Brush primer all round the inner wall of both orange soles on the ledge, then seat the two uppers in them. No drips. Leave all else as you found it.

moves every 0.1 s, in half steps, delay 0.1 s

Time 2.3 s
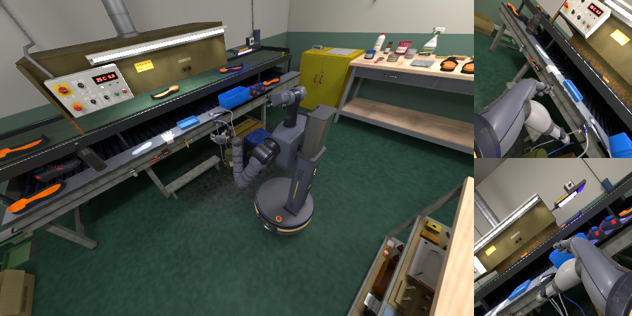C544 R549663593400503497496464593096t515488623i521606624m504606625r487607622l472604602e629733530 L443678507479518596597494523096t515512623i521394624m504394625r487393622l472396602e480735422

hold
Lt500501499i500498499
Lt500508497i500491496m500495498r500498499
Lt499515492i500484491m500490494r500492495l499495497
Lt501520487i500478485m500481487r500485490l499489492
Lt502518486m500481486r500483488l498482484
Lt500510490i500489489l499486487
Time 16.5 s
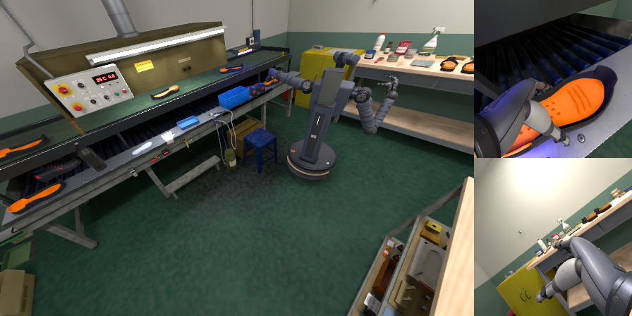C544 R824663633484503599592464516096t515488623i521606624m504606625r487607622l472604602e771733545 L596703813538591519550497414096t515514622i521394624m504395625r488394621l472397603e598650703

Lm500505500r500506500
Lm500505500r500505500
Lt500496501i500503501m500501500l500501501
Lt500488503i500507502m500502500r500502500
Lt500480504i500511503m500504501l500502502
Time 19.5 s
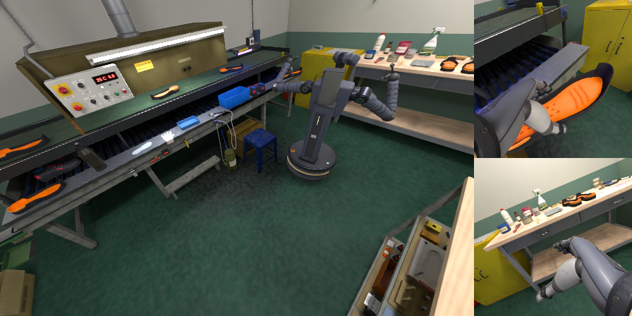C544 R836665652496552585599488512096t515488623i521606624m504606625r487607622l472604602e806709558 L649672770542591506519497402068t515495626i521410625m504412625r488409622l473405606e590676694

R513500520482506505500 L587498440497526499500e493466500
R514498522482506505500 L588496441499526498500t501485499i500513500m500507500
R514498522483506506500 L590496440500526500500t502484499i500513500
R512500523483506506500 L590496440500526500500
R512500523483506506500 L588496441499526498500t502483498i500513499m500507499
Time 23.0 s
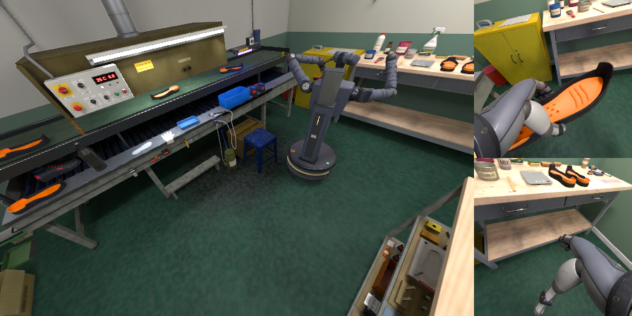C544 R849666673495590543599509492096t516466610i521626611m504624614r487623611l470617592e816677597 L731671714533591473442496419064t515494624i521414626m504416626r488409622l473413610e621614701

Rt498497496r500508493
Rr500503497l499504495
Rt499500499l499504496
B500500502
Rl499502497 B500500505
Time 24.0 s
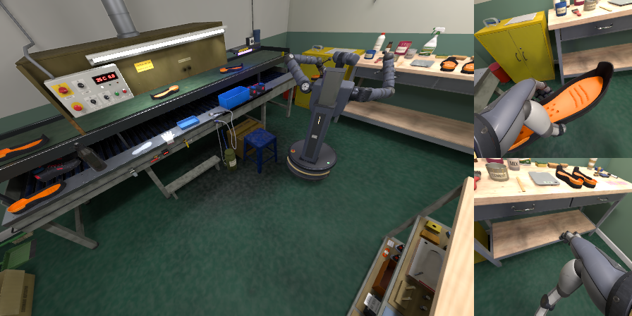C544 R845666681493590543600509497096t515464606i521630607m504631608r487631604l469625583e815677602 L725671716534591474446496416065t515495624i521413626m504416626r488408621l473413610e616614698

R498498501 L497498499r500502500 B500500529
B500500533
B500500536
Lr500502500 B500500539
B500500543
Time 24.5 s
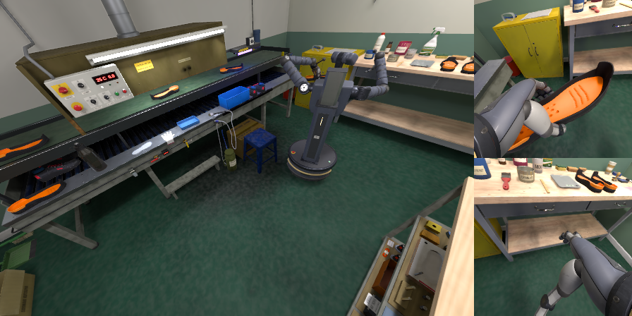C544 R831666702487590541599509511096t515464606i521630607m504631608r487631604l469625583e812677621 L707671721537591479458496409065t515495624i521413626m504416626r488410621l473413610e601614687

B500500546
R498500501 B500500550
Lr500502500 B500500553
B500500556
L497498499 B500500558
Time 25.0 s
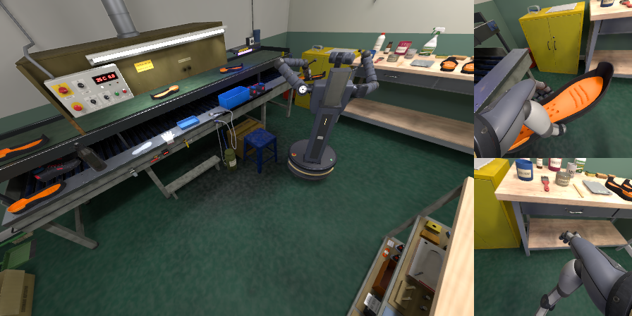C544 R809666726480590538596509528096t515464606i521630607m504631608r487631604l469625583e806677641 L684671723540591486474496403065t515495624i521413626m504416626r488412621l473413610e588614673

B500500561
Lr500502500 B500500564
B500500567
R499498498 B500500569
B500500572
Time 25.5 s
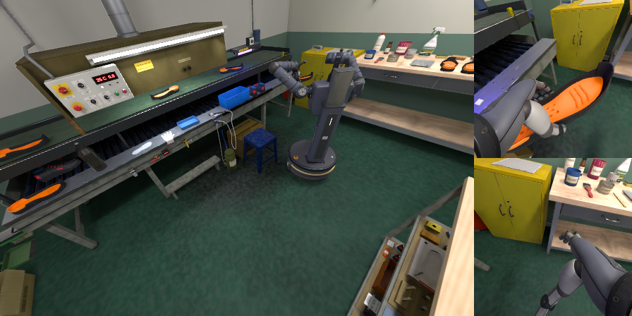C544 R769666755471590532585509553096t515464606i521630607m504631608r487631604l469625583e787677674 L649671718542591497501496400065t515495624i521413626m504416626r488415621l473412610e568614642

Lr500502500 B500500574
B500500576
B500500577
R500500500 B500500579
B500500581
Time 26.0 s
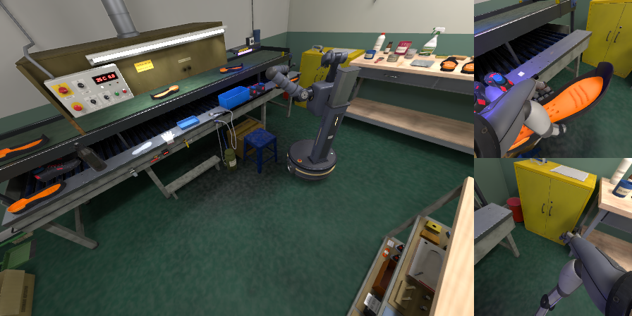C544 R723666771464590523568509573096t515464606i521630607m504631608r487631604l469625583e765677695 L617671705542591508527496404065t515495624i521413626m504416626r488417621l473412610e560614614

B500500582
R499498498 B500500583
B500500585
B500500586
B500500586
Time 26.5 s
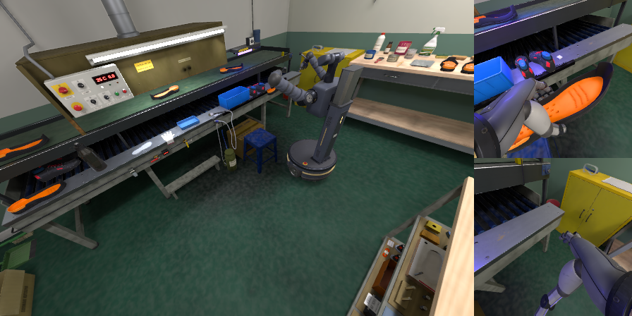C544 R658666774458590509539509592096t515464606i521630607m504631608r487631604l469625583e720677718 L582671675536590522559496419065t515495624i521413626m504416626r488417621l473412610e560614566

B500500586
B500500587
B500500588
B500500588
B500500587
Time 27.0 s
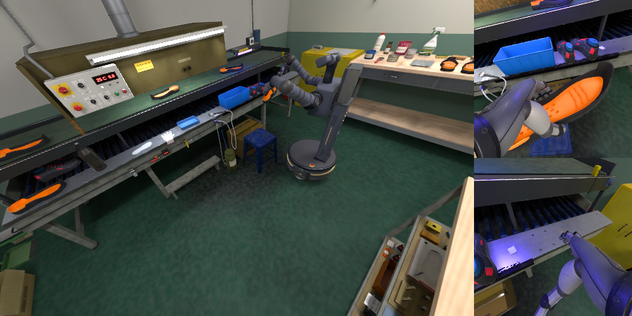C544 R600666755457590495506509599096t515464606i521630607m504631608r487631604l469625583e676677723 L561671637527590533582496443065t515495624i521413626m504416626r488417621l473412610e575614527

B500500586
B500500586
B500500585
B500500585
B500500583
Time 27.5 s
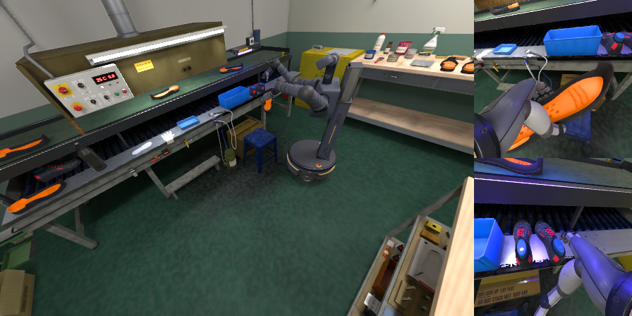C544 R556666724461590482477509597096t515464606i521630607m504631608r487631604l469625583e642677717 L553671599516590539595496469065t515495624i521413626m504416626r488417621l473412610e596614501

B500500582
B500500580
B500500579
B500500577
B500500576
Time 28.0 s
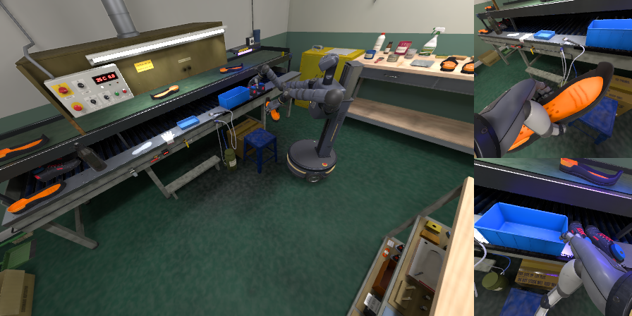C544 R522666679468590471449509585096t515464606i521630607m504631608r487631604l469625583e606677698 L557671559503590542600496500065t515495624i521413626m504416626r488417621l473412610e628614478

B500500573
B500500571
R501500502 B500500568
B500500566
B500500563
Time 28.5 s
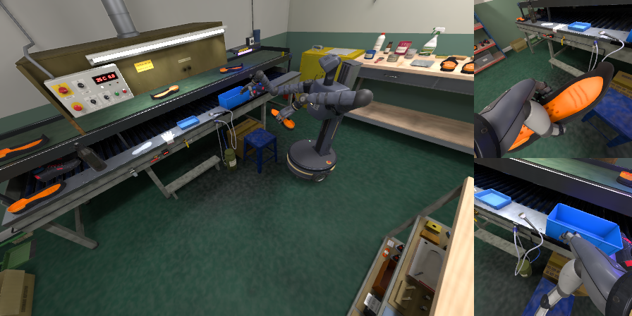C544 R503666627478590463426509566096t515464606i521630607m504631608r487631604l469625583e576677667 L572671523491590542596496529065t515495624i521413626m504416626r488417621l473412610e668614467

B500500561
B500500558
B500500555
R501498502 B500500551
B500500548
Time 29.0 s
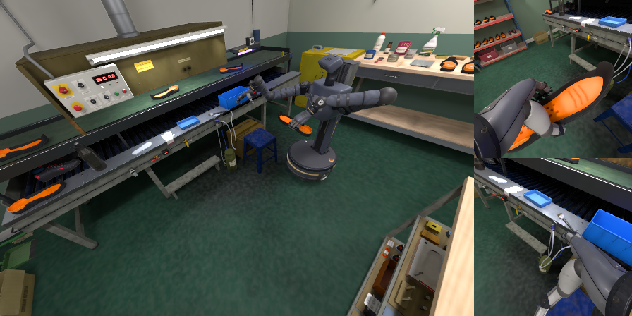C544 R500666590486590460414509550096t515464606i521630607m504631608r487631604l469625583e564677647 L588671502483590539588496548065t515495624i521413626m504416626r488417621l473412610e691614466

B500500545
R501500502 B500500542
L498498501 B500500538
B500500534
R499500503 B500500531
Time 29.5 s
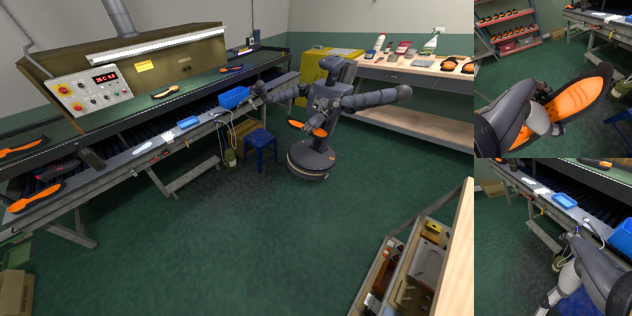C544 R503666559493590458407509535096t515464606i521630607m504631608r487631604l469625583e556677623 L605671487476590535578496562065t515495624i521413626m504416626r488417621l473412610e715614469

B500500528
B500500524
B500500519
B500500515
R499500503 L499498503 B500500512
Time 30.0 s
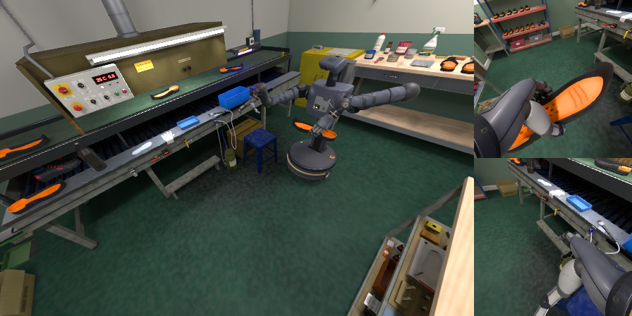C544 R506666544497590457404509526096t515464606i521630607m504631608r487631604l469625583e553677612 L614671480473590533572496569065t515495624i521413626m504416626r488417621l473412610e725614473

B500500509
hold
B501500501
B505500499
B511500498
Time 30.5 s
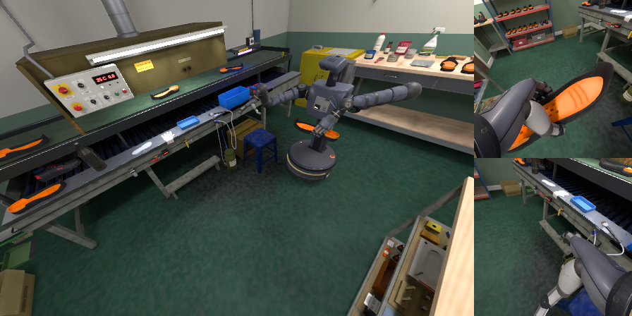C544 R507666540497590457404509525096t515464606i521630607m504631608r487631604l469625583e552677609 L616671479473591533571496570065t515495624i521413626m504416626r488417621l473412610e726614473

B517500497
B522500496
B528500495
B533500495
B538500495
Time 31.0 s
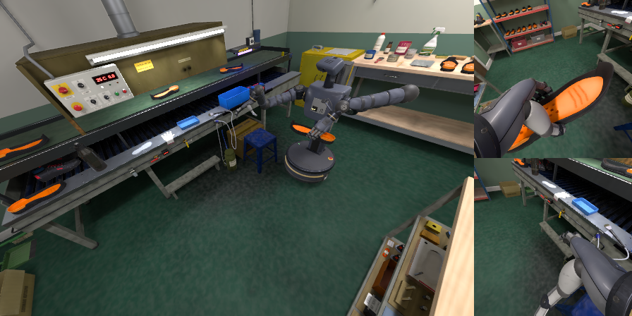C544 R496666534497590457404509526096t515464606i521630607m504631608r487631604l469625583e543677602 L604671471473591533572496569065t515495624i521413626m504416626r488417621l473412610e715614463

B543500494
R500500500 B547500493
B551500492
B556499491
B560499491
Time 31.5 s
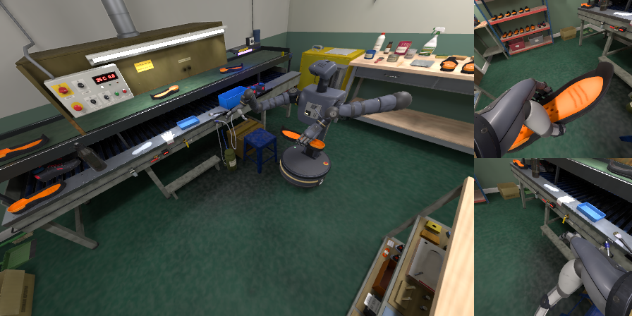C544 R477666523496590457404509528096t515464606i521630607m504631608r487631604l469625583e528677591 L584671458474591533574496567065t515495624i521413626m504416626r488417621l473412610e697614450

B562500492
B565500493
B567499490
B569499489
B571499491
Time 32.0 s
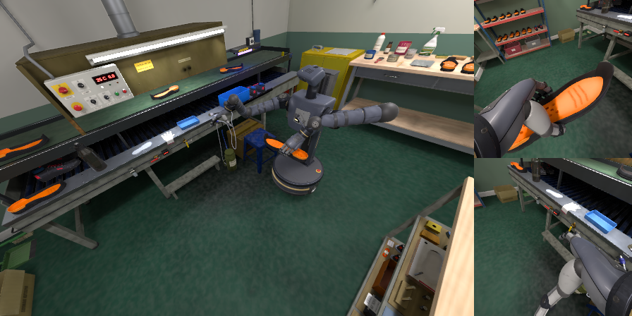C544 R448666507494590457406509532096t515464606i521630607m504631608r487631604l469625583e501677574 L552671438475590535576496565065t515495624i521413626m504416626r488417621l473412610e665614426

B572499491
B573499490
B573499491
B573499491
B572499490
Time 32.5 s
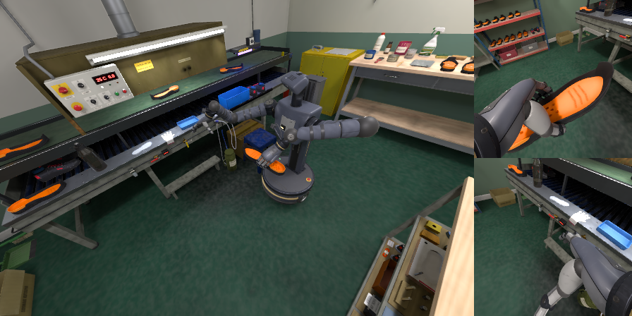C544 R411666489492590458407509536096t515464606i521630607m504631608r487631604l469625583e464677552 L512671415477591536579496561065t515495624i521413626m504416626r488417621l473412610e621614396

B571499491
B569499491
B567500491
B565500492
B562500491
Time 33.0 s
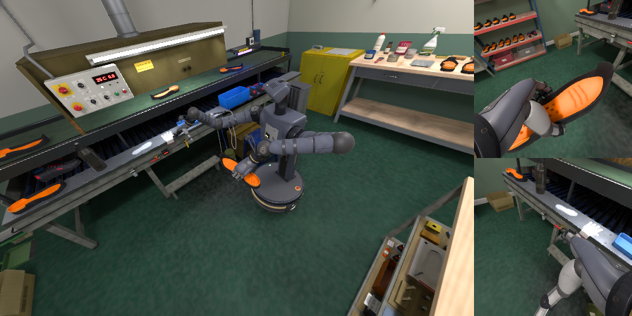C544 R381666475491590458408509539096t515464606i521630607m504631608r487631604l469625583e440677538 L480671398478591536581496559065t515495624i521413626m504416626r488417621l473412610e592614378

B559499490
L501496502 B555499491
B551500494
B547500496
B543500494
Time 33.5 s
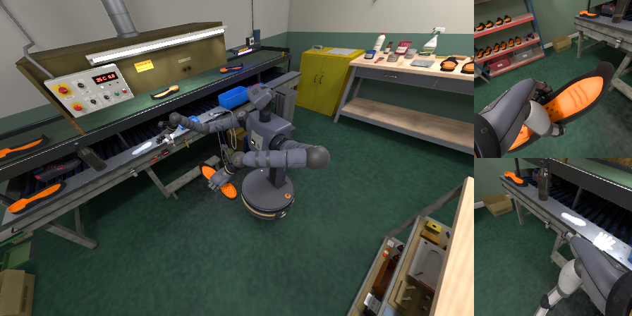C544 R352666463490590458409509541096t515464606i521630607m504631608r487631604l469625583e410677523 L449671383479591537583496556065t515495624i521413626m504416626r488417621l473412610e557614358

B538500493
B533500495
B527500496
B522500497
B516500497
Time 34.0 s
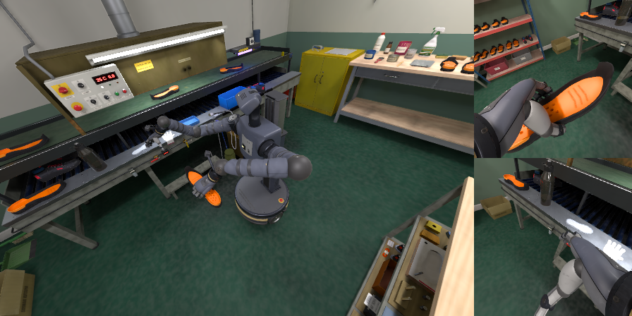C544 R337666457489590458410509543096t515464606i521630607m504631608r487631604l469625583e396677516 L432671376480591537584496555065t515495624i521413626m504416626r488417621l473412610e540614349

B511500498
hold
B503500499
B507500499
B514500498
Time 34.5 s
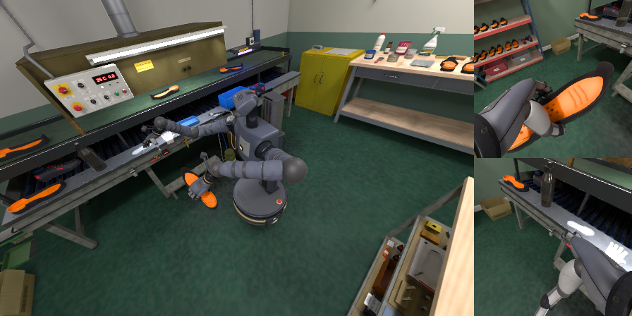C544 R335666457489590458410509544096t515464606i521630607m504631608r487631604l469625583e393677515 L429671375480591537584496554065t515495624i521413626m504416626r488417621l473412610e536614347

B521500497
B528500496
B534500495
B539500494
B544500493
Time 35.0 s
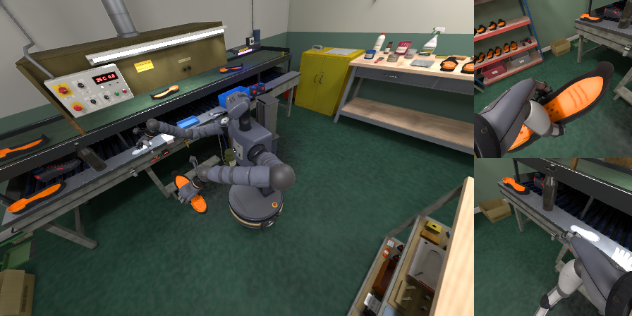C544 R322666452488590459411509545096t515464606i521630607m504631608r487631604l469625583e383677510 L415671369480591538585496553065t515495624i521413626m504416626r488417621l473412610e524614341

B550499492
B555499492
B559499493
B562500493
B565499491
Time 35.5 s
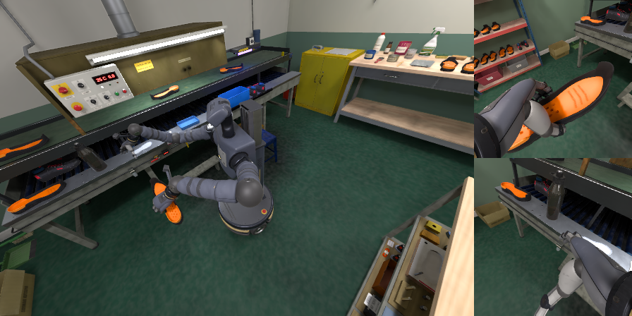C544 R295666444487590459412509548096t515464606i521630607m504631608r487631604l469625583e360677501 L386671358481591538586496551065t515495624i521413626m504416626r488417621l473412610e495614327

B568499489
B570499490
B571499491
B572499490
B572499490
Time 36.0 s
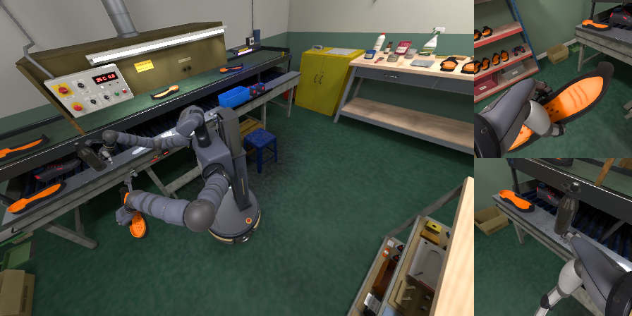C544 R258666433485590460415509551096t515464606i521630607m504631608r487631604l469625583e321677486 L344671343483591539588496547065t515495624i521413626m504416626r488417621l473412610e449614306

B571499491
B569499491
B568499491
B566499491
B563500492
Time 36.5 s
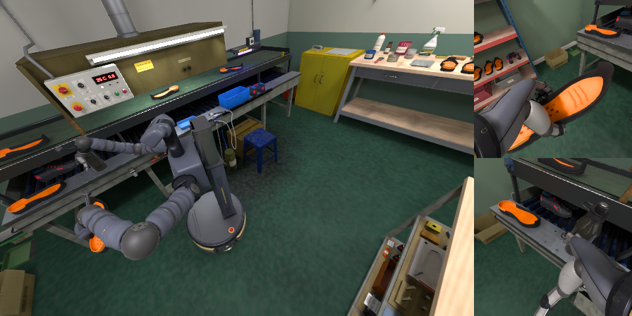C544 R223666425484590460417509555096t515464606i521630607m504631608r487631604l469625583e289677475 L306671331485591540590496543065t515495624i521413626m504416626r488417621l473412610e409614290

B558500492
B554500491
B550499491
B545500493
B540500495
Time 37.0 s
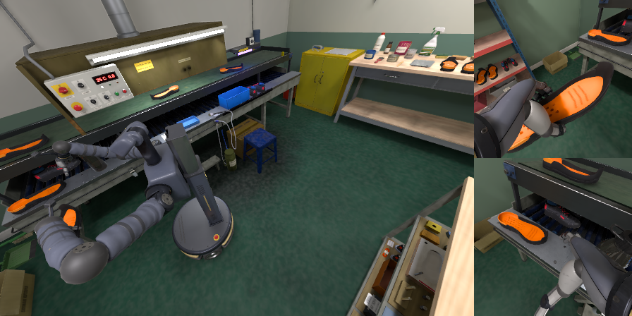C544 R198666420482590461418509557096t515464606i521630607m504631608r487631604l469625583e268677469 L279671324486591540591496540065t515495624i521413626m504416626r488417621l473412610e383614281

B534500496
B527500495
B521500497
B515500497
B508500498
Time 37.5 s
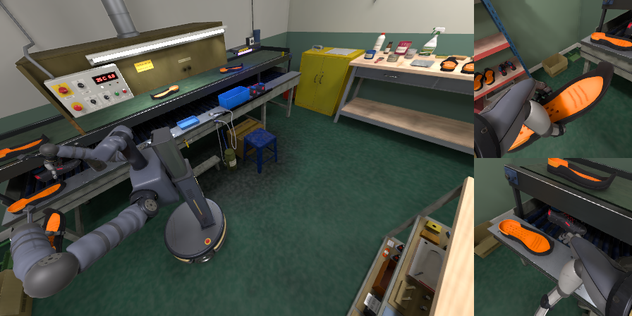C544 R183666416482590461419509558096t515464606i521630607m504631608r487631604l469625583e251677464 L262671320487591540592496539065t515495624i521413626m504416626r488417621l473412610e363614274

hold
B501500499
hold
B503500499
B504500499
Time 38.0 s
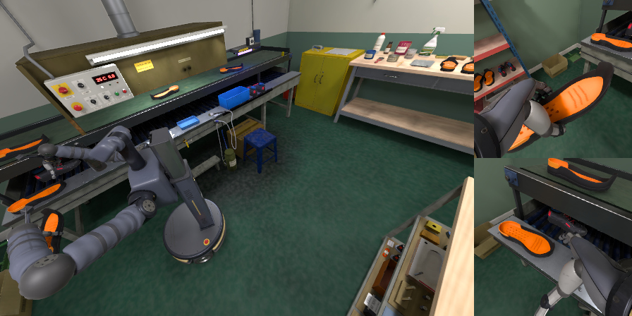C544 R182666417482590461419509558096t515464606i521630607m504631608r487631604l469625583e250677464 L261671320486591540592496539065t515495624i521413626m504416626r488417621l473412610e362614274

B505500499
B506500499
B507500499
B507500499
B508500499
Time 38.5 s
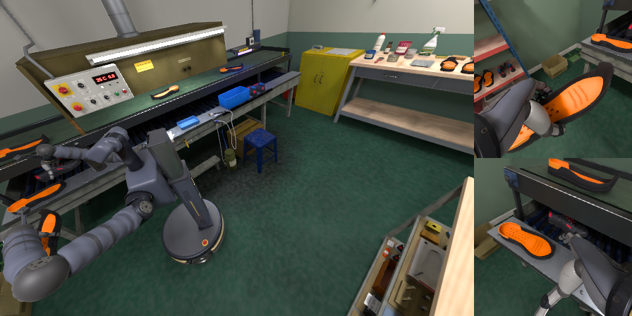C544 R179666416482590461419509559096t515464606i521630607m504631608r487631604l469625583e248677463 L258671319487591540592496539065t515495624i521413626m504416626r488417621l473412610e359614273

B509500499
B509500499
B510500499
B510500498
B510500498
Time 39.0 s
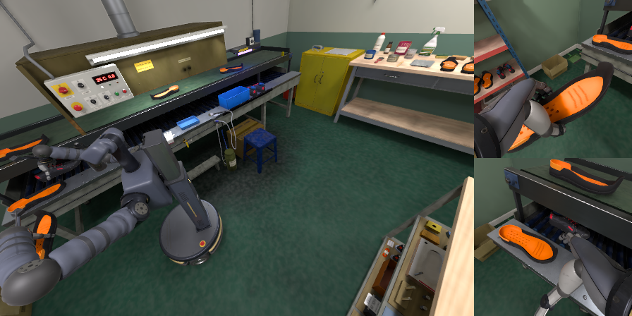C544 R175666415481590461420509559096t515464606i521630607m504631608r487631604l469625583e243677462 L253671318487591540592496538065t515495624i521413626m504416626r488417621l473412610e354614271

B510500498
B511500499
B511500499
B511500499
B510500498
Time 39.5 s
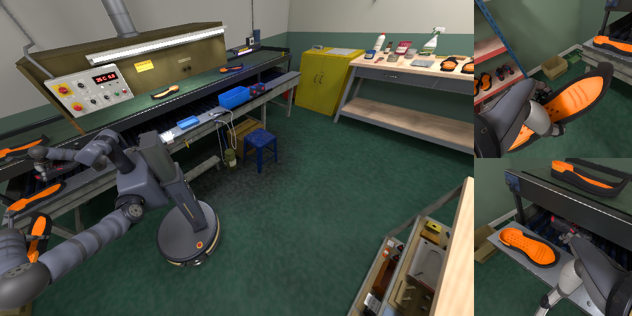C544 R169666414481590461420509559096t515464606i521630607m504631608r487631604l469625583e238677461 L247671316487591541592496538065t515495624i521413626m504416626r488417621l473412610e348614269

B510500498
B509500499
B509500499
B508500499
B507500499
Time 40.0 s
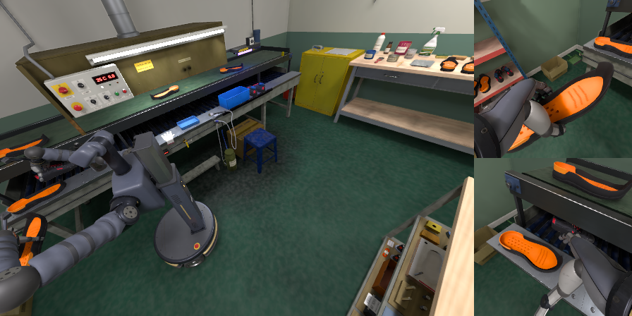C544 R165666414481590461420509560096t515464606i521630607m504631608r487631604l469625583e234677460 L242671315487591541593496537065t515495624i521413626m504416626r488417621l473412610e342614267

B507500499
B506500499
B505500499
B504500499
B503500499
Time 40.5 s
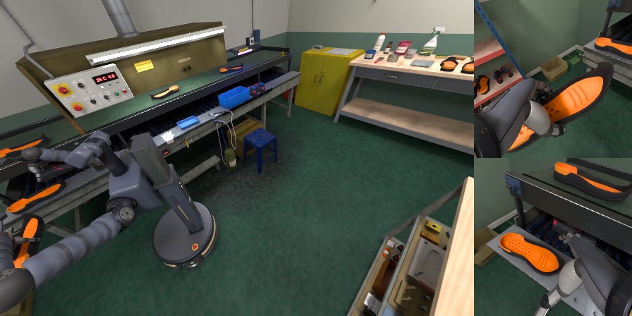C544 R161666413481590461421509560096t515464606i521630607m504631608r487631604l469625583e231677459 L238671314487591541593496537065t515495624i521413626m504416626r488417621l473412610e338614266

hold
B501500500
hold
hold
B501500500
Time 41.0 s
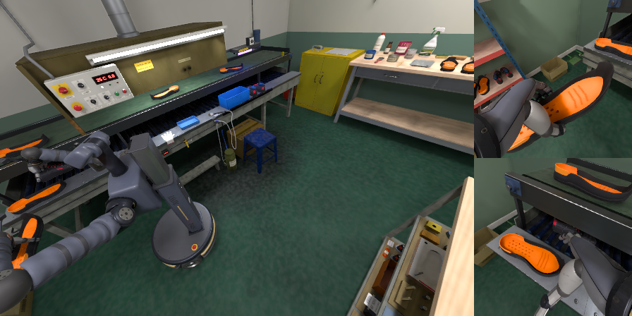C544 R161666413481590461421509560096t515464606i521630607m504631608r487631604l469625583e230677459 L238671314488591541593496537065t515495624i521413626m504416626r488417621l473412610e337614266

B502500500
B503500500
B503500499
B504500499
B504500499
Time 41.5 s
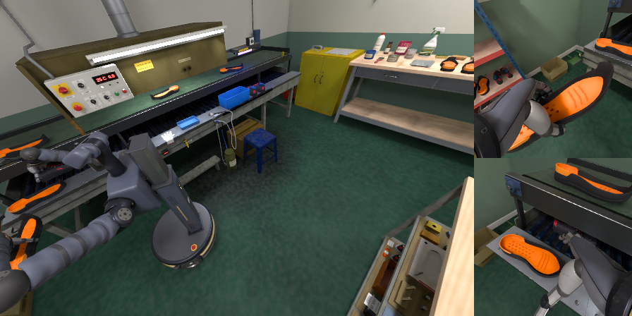C544 R160666413481590461421509560096t515464606i521630607m504631608r487631604l469625583e229677459 L236671314488591541593496537065t515495624i521413626m504416626r488417621l473412610e336614266

B504500500
B504500500
B505500499
B505500499
B505500499
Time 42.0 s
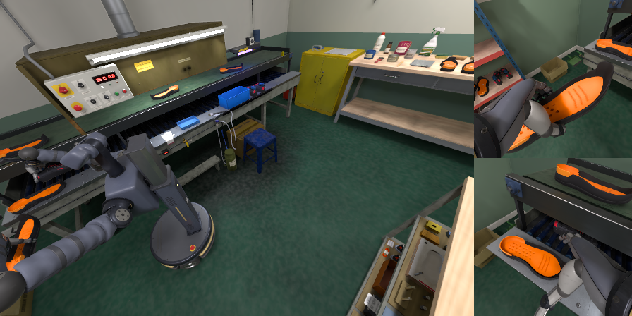C544 R157666413481590462421509560096t515464606i521630607m504631608r487631604l469625583e227677458 L234671314488591541593496537065t515495624i521413626m504416626r488417621l473412610e334614265

B505500499
B505500499
B505500499
B505500500
B505500500
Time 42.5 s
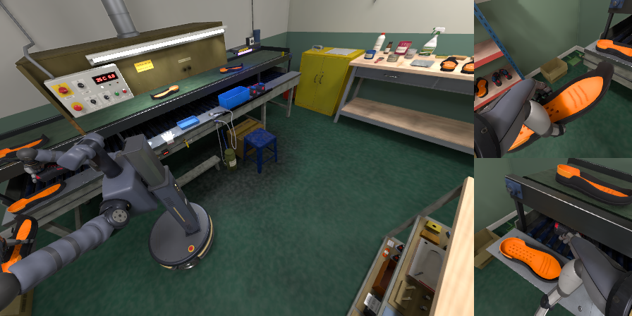C544 R155666412481590462421509561096t515464606i521630607m504631608r487631604l469625583e224677458 L231671313488591541593496536065t515495624i521413626m504416626r488417621l473412610e330614264

B505500499
B504500499
B504500500
B503500500
B503500500
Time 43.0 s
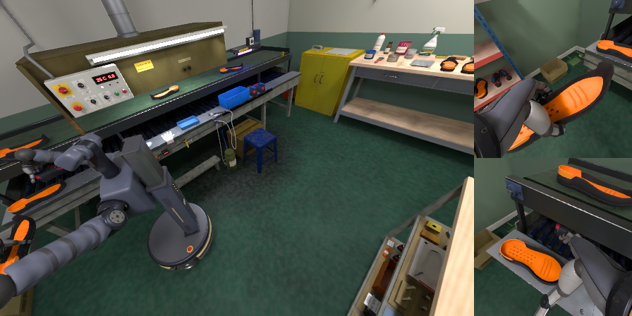C544 R153666412481590462421509561096t515464606i521630607m504631608r487631604l469625583e222677457 L229671312488591541593496536065t515495624i521413626m504416626r488417621l473412610e328614263

hold
B502500499
hold
hold
hold
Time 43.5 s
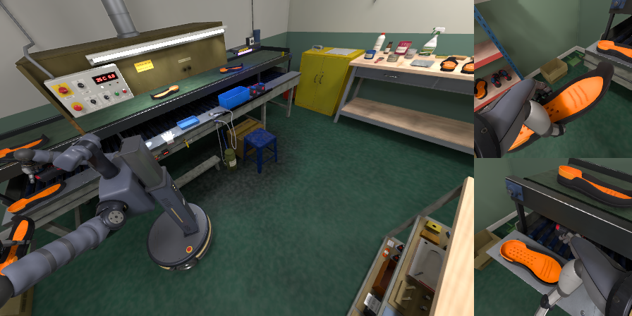C544 R152666412481590462421509561096t515464606i521630607m504631608r487631604l469625583e221677457 L227671312488591541593496536065t515495624i521413626m504416626r488417621l473412610e327614263

hold
R483518499500498500500t500507507i500491508m500491508r500491507l502494508
R463540498t500512510i500487510m500487510r500488510l503491511
R447560496501496502500i500487510m500487510r500488510
R437572495502494503500t500508506i500493505m500494504r500489508l501490509
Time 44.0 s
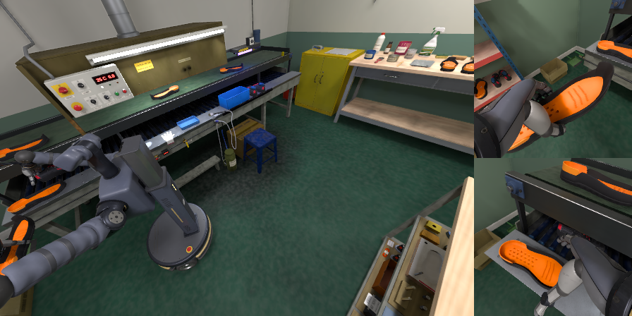C544 R145674411481590462420508559096t515473614i521619616m504619618r487620613l472617593e221680456 L227671312488591541593496536065t515495624i521413626m504416626r488417621l473412610e327614263

R441574493t500505503i500495503m500494503r500494504l500496504
R449572490501498502500t500504503i500495503m500496503r500496502l500496503
R461568484501498502500t500504502
R472562482t500501500m500499500
R481556481t501512503i500490504m500494501
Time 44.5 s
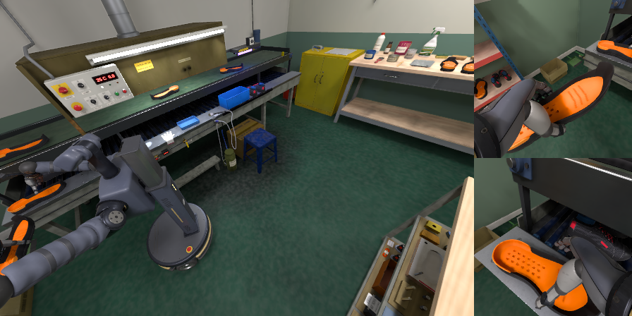C544 R133691408482591462418507557096t515480619i521612620m504614622r487614617l473609599e222685452 L227671312488591541593496536065t515495624i521413626m504416626r488417621l473412610e327614263

R487550480t500499499i500500501m500499500
R491544482t500506502i500497501m500497501
R494532487t500495499i500505498m500503500
R498514494m500502500
R501504497l500501500
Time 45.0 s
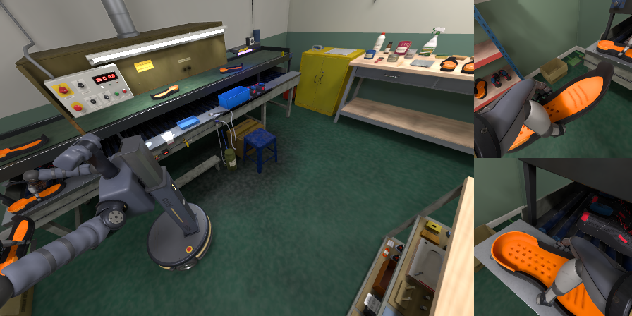C544 R130703404481591462418507557096t515484620i521610622m504612622r487614617l473608600e223689448 L227671312488591541593496536065t515495624i521413626m504416626r488417621l473412610e327614263

hold
Rl499501499
Rt500504502i500495503m500495502r500496502l499494504
Rt500512505i500487505m500487503r500488504l500491506
Ri500486504
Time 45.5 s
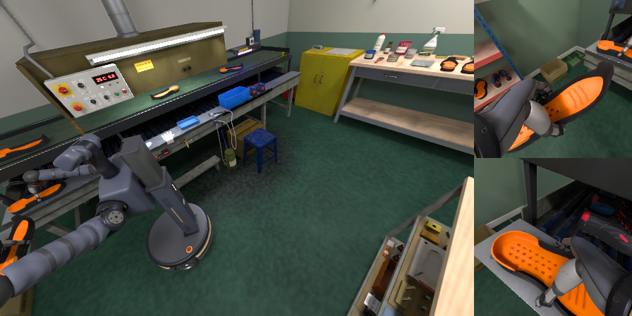C544 R130703404481591462418507557096t515484621i521608623m504608624r488611619l472605602e223689448 L227671312488591541593496536065t515495624i521413626m504416626r488417621l473412610e327614263

Rt500504501i500488502m500490501r500490503l500501499
Rt499498498m500494500r500490501
Rt499497498i500501500m500494500r499487501
Rt499502501i500498501m500499501r499489501l500502498
Rt500507503i500496501m500499501
